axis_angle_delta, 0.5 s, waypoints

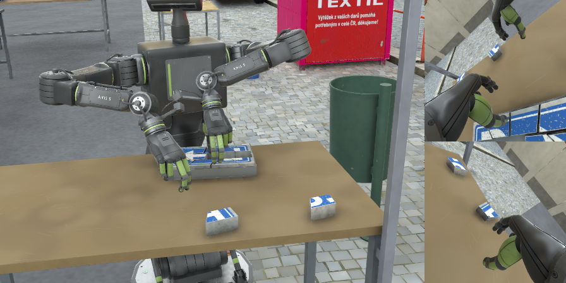R 553 -193 101, -1 0 -100, 95 32 -1, 66, tips 15 6 125, 24 87 126, 7 87 126, -10 40 66, -21 40 59. L 397 -25 91, -1 1 -100, -100 9 1, 64, tips 15 -7 125, 24 -86 125, 6 -86 125, -10 -40 66, -22 -39 60. Base. Camera 1790 -510 705, -88 30 -36, 34 94 -3

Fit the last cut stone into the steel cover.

right position: 11.3 8.2 -1.2; rotation: -0.01 -0.03 -1.00 16.4; gripper: 6.6; thumb: 0.0 0.0 0.0; index: 0.0 0.0 0.0; middle: 0.0 0.0 0.0; ring: 0.0 0.0 0.0; little: -0.1 0.0 0.0
left position: 15.3 9.6 1.7; rotation: -0.10 0.04 0.99 2.5; gripper: 6.5; thumb: 0.0 0.1 0.0; index: 0.0 -0.1 0.0; middle: 0.0 -0.1 0.0; ring: 0.0 0.0 0.0; little: 0.0 0.0 0.0
